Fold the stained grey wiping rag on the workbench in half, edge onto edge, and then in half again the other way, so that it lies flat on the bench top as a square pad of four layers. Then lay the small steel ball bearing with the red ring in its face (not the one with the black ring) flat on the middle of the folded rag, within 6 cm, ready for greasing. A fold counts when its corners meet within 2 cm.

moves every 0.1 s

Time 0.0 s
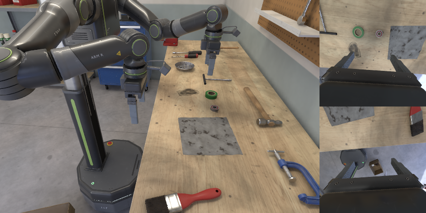C535 R479597373499600500489500401110e414547342 L550591443500600500489500401110e497559489

R499499501500500500489 L498499502
R508501505501493499500 L499499503496500503500
R521505511502482497475 L500499504491500509500
R532508517502474495500 L503499508495500510500
R539509520502470493468 L506499514504500505500
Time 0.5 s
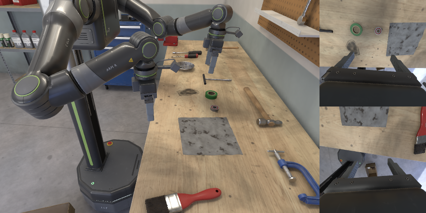C535 R488599377503600503513503401089e422565347 L551591445490599493490492401110e501557493

R540510521502468492500 L511500524510501502500
R539510520502468491483 L516499535511501502500
R539510520501468490500 L520498544507500503500
R539509520500468489485 L523498548503500504500
R540509521498468490500 L524499549500500503500
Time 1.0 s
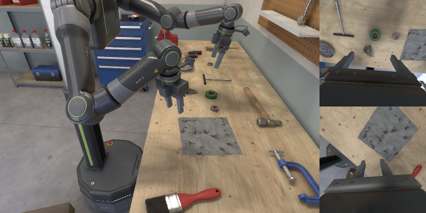C535 R513606389516598514572498431043e440587365 L563591466483598507489506401110e510549500

R541510521496468490485 L523499549498500501500
R541510520494468491500 L522500548498500499500
R540510519492468493495 L522499547498500497500
R540510520491468495500 L519499542497500495500
R540510520490468497500 L516499535497500494500
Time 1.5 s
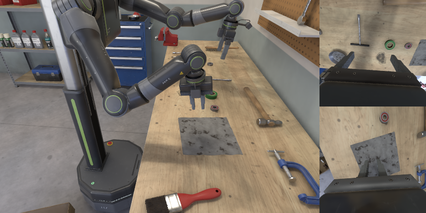C535 R536612400519597514598482486024e460596387 L576591491488599502489501401110e516552516

R539509519489468500500 L510499523498500495500
R539509518488469503500 L503499510
R538511517489469506500 L498499502
R537514517490469508500
R535517517492469507500
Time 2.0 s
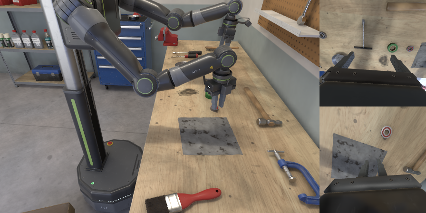C535 R558620410504600503588495547024e483588408 L578591494491600501489500401110e516554520

R533521516494469505500
R529522513496476503500
R522520509498488501500
R513513505
R504504500500500499500
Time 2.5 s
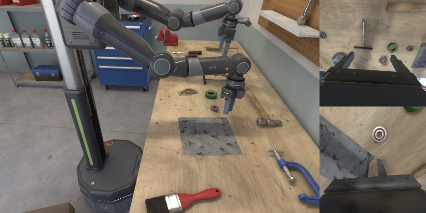C535 R571630416498600499571502571024e497574418 L579591495491600501489500401110e516554520

hold
hold
R498499500
hold
hold
L496499502
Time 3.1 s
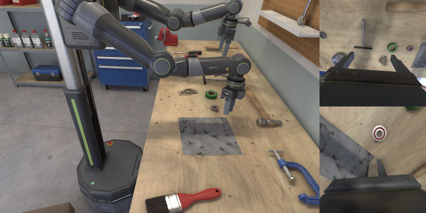C535 R571630416499600499571501570024e497573418 L578591494491600501489500401110e516554520

L496498502
hold
hold
hold
R496507501
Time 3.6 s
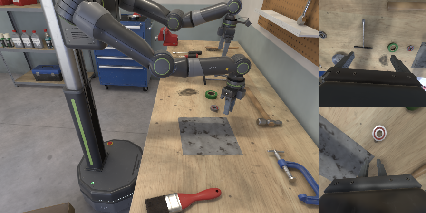C535 R571630416499600499571501570024e497573417 L578591495491600501489500401110e516555520

R494514501
R494515501
R496513501
R497510501
R497507501
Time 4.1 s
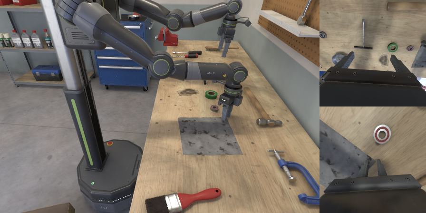C535 R570638416499600499571501570024e497574418 L578591495491600501489500401110e516555520

hold
R497500501
R497500501500500500491
hold
hold
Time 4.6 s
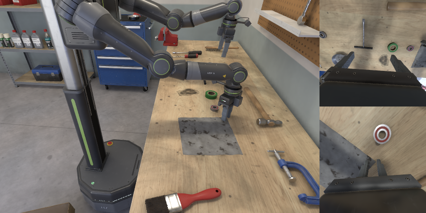C535 R570638416499600499571502570024e497574418 L578591495491600501489500401110e516555520

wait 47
R497500501500500500492
hold
hold
hold
hold
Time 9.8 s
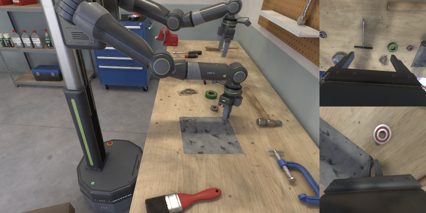C535 R570638416499600498571502570010e497574418 L578591495491600501489500401110e516555520

hold
R497500501500500500495
hold
R497499500
R495493496501500499500
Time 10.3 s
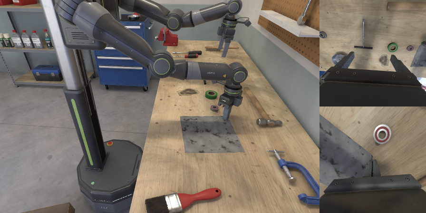C535 R570638416499600498571502571002e497574418 L578591495491600501489500401110e516555520

R492486490502500498500
R490481487503500497500 L497499501
R490480487504500497500
R493487493503500498500
hold
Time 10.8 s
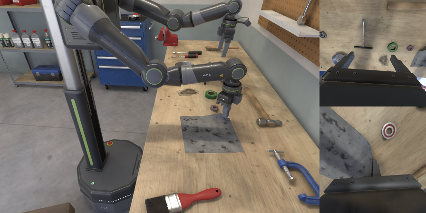C535 R566631410503600504571495570001e491581411 L578591495491600501489500401110e516555520

hold
hold
hold
hold
R497498501
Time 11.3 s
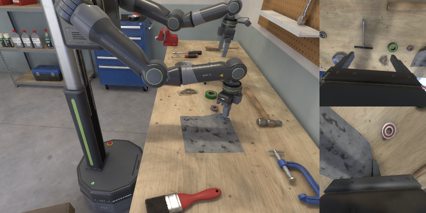C535 R567631410503600504571495570001e491581411 L578591495491600501489500401110e516555520

R496498502
hold
hold
R498496499500500499500
R493488492503500497500
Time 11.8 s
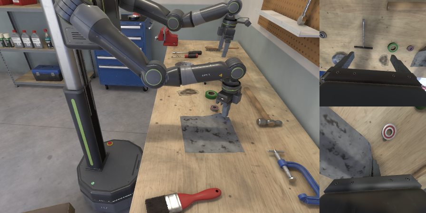C535 R566630410504600504571495570001e490581411 L578591495491600501489500401110e516555520

R487480485506500494500
R482477480507502492500
R479478480508505492500
R479483484507510493500
R480489487506514494500
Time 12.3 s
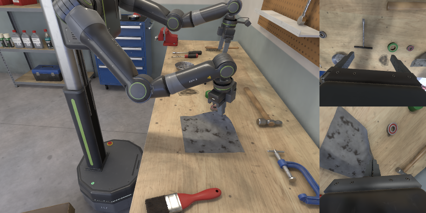C535 R558620401517598514573478565001e477589396 L578591495491600501489500401110e516555520

R479493489505516494500
R478496490504517493500
R476499491504517493500
R474501491504516493500
R473504492503516494500
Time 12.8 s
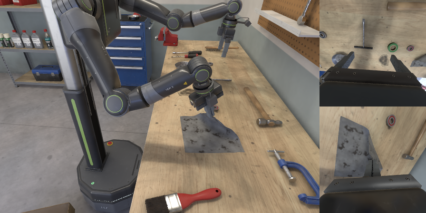C535 R546618395533593514585464537001e458597386 L578591495491600501489500401110e516555520

R471507493502517495500
R470510494500518497500
R469512495500518499500
R469513498500518500500
R470513501500519500500
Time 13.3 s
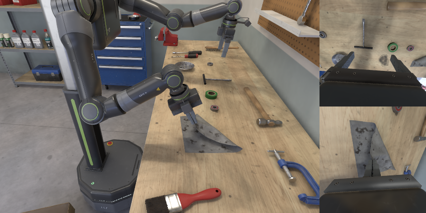C535 R530623391542591503590458507001e438603385 L578591495491600501489500401110e516555520

R473511506500519500500
R477508512500518501500
R483504519500518501500
R489500525500518502500
R494499528501517505500
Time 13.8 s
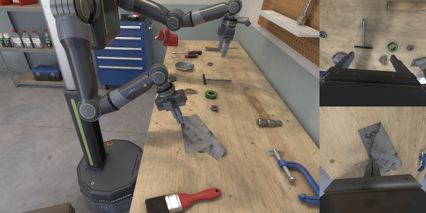C535 R518628398539591487587459472001e431612403 L578591495491600501489500401110e516554520

R499500528503516507500
R502504526504516508500
R504508524504516508500
R506511522504511507500
R506512520504505506519
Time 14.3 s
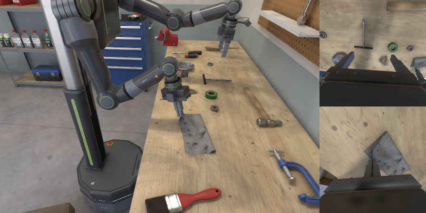C535 R520631412522596485580473446001e443613424 L578591495491600501489500401110e516555520

R503507512503502504500
R501501505
hold
hold
hold
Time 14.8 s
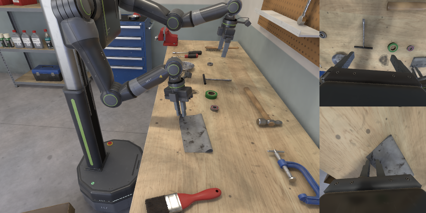C535 R521633415518597487580478444021e445612426 L578591495491600501489500401110e516555520

R498500500
R496502503502499503500
R493504507505499505500
R491504509507500503500
R490504509507500501500
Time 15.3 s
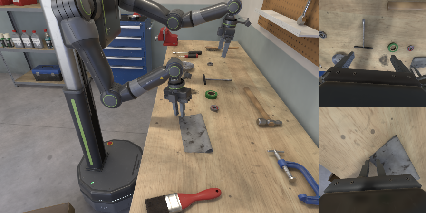C535 R518635418514599493581485443020e445612424 L578591495491600501489500401110e516555520

R491504508506500501500
R494502506504500500505
R498491503504503496500
R502481500505506493500
R510482497506510495500
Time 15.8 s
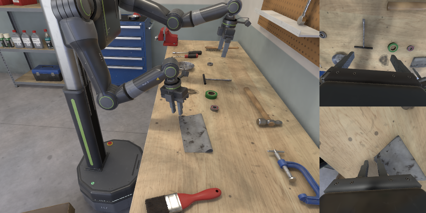C535 R516633420517599501579487440025e442613421 L578591495491600501489500401110e516555520

R516487495506511498500
R512493497504507500500
hold
hold
hold
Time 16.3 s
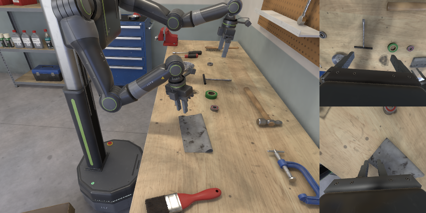C535 R522629418520598506570490430025e446611416 L578591495491600501489500401110e516555520

R497509502498500502500
R497518502495499506500
R498518502495499509500
R500512501497500510500
R499509501499500506500
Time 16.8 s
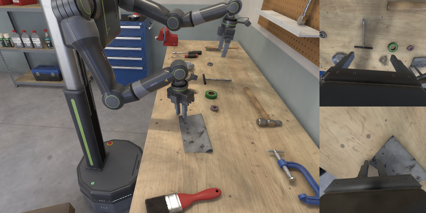C535 R521636419508600500572495431025e449611420 L578591495491600501489500401110e516555520

R499507500500500502500
R498504500
hold
R499500501500500500490
hold
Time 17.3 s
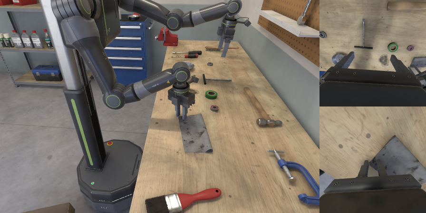C535 R521638419506600500572496431026e449611421 L578591495491600501489500401110e516555520

hold
hold
hold
hold
R499500501500500500492
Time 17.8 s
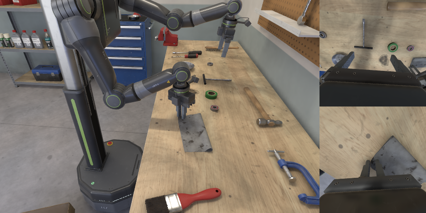C535 R521638419506600500572496431016e449611421 L578591495491600501489500401110e516555520

hold
hold
hold
R498501500500500500495
hold
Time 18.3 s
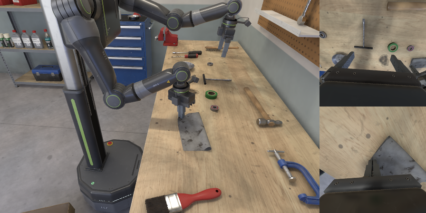C535 R521638419506600500572496431002e449611421 L578591495491600501489500401110e516555520

hold
hold
R499499500501500499500
R502494498505501497500
R506486494509501495500
R510480491512500496500
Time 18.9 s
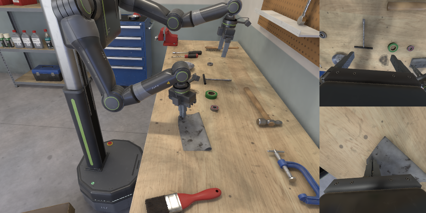C535 R523634417511599509571499430002e449610415 L578591495491600501489500401110e516555520

R510478490513500499500
R506485494509501500500
hold
hold
hold
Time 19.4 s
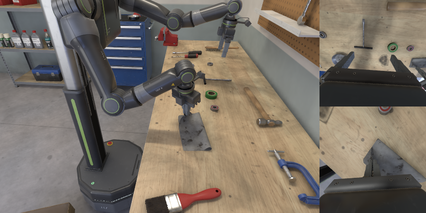C535 R525630415511597519571506429002e452607403 L578591495491600501489500401110e516555520

hold
hold
R500500500
R501501500
hold
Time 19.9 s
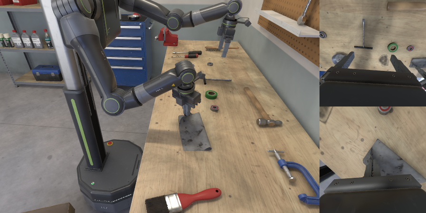C535 R526630414511597519571506430002e452606403 L578591495491600501489500401110e516555520

hold
hold
R496505503494500499500
R493511505488499499500
R492513506485499500500
R493511506486500501516
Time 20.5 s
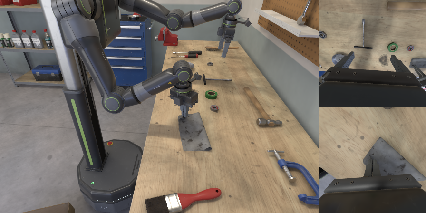C535 R524634416512599505571495430002e450610414 L578591495491600501489500401110e516555520

R496506504492500501500
hold
hold
hold
hold
